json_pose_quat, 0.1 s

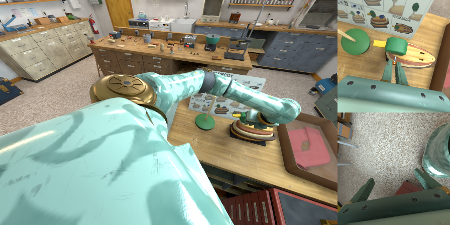R 16 -340 734, -37 -26 -89, 9 94 -31, 110. L 573 249 1010, 27 34 -90, 78 -63 0, 11. Base. Head 69 48. Camera 62 73 1483, 24 62 -75, 93 -36 0
{"right": {"position": [0.016, -0.340, 0.734], "rotation": [0.180, -0.075, -0.970, 0.148], "gripper": 0.110}, "left": {"position": [0.573, 0.249, 1.010], "rotation": [0.097, -0.880, -0.421, -0.200], "gripper": 0.011}, "base": [0.000, 0.000, 0.000], "head": [1.207, 0.845]}

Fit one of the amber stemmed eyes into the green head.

{"right": {"position": [0.016, -0.340, 0.735]}, "left": {"position": [0.573, 0.253, 1.012], "rotation": [0.103, -0.881, -0.407, -0.216], "gripper": 0.000}}
